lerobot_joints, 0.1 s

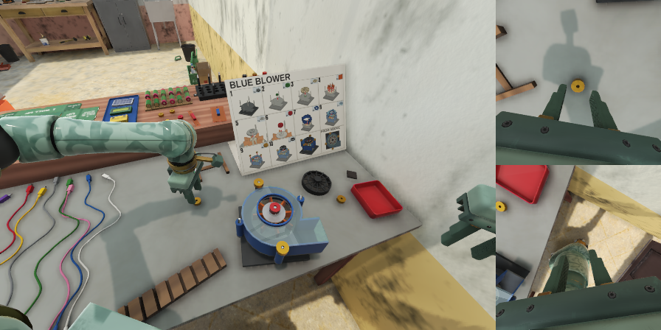R joints 99 73 -88 125 -125 113 33, 390 -320 175, 0 0 -100, -30 -95 0, 34. L joints 90 56 -100 112 106 -91 0, 442 263 54, 0 -1 -100, -100 -9 0, 40. Torso joints 310. Base. Head 15 46. Camera 155 21 526, 67 18 -72, 26 -97 0
{"right_j1.pos": 98.9, "right_j2.pos": 72.7, "right_j3.pos": -87.7, "right_j4.pos": 125.4, "right_j5.pos": -125.4, "right_j6.pos": 112.9, "right_j7.pos": 33.5, "right_grip.pos": 31, "left_j1.pos": 90.2, "left_j2.pos": 55.9, "left_j3.pos": -100.1, "left_j4.pos": 111.9, "left_j5.pos": 106.2, "left_j6.pos": -90.5, "left_j7.pos": -0.4, "left_grip.pos": 36, "t1.pos": 309.6, "forward.pos": 0.0, "left.pos": 0.0, "turn_left.pos": 0.0, "pan.pos": 15.1, "tilt.pos": 45.9}

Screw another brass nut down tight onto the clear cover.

{"right_j1.pos": 98.9, "right_j2.pos": 72.7, "right_j3.pos": -87.8, "right_j4.pos": 125.4, "right_j5.pos": -125.4, "right_j6.pos": 112.9, "right_j7.pos": 33.5, "right_grip.pos": 31, "left_j1.pos": 89.7, "left_j2.pos": 55.9, "left_j3.pos": -100.2, "left_j4.pos": 111.4, "left_j5.pos": 105.6, "left_j6.pos": -90.1, "left_j7.pos": -0.2, "left_grip.pos": 36, "t1.pos": 309.6, "forward.pos": -0.1, "left.pos": 0.0, "turn_left.pos": 0.0, "pan.pos": 15.0, "tilt.pos": 45.9}
